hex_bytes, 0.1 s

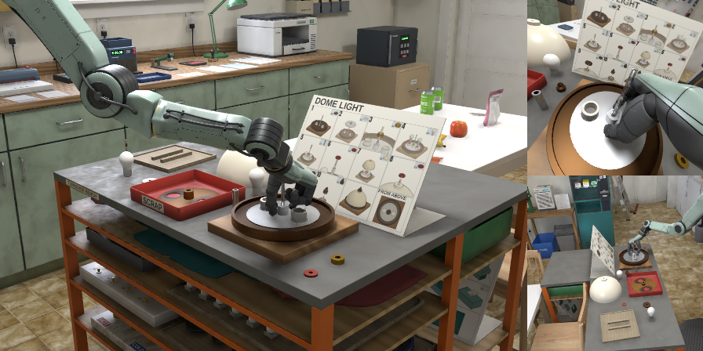R 43 539 1391, -19 94 28, 80 -2 59, 22, tips 20 27 148, 20 86 150, 8 52 88, -14 48 79. Base. Camera 606, 0 31 95, 100 1 0

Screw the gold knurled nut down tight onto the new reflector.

8077FC798800800800CEB800800800800800800800800800800800800800800800
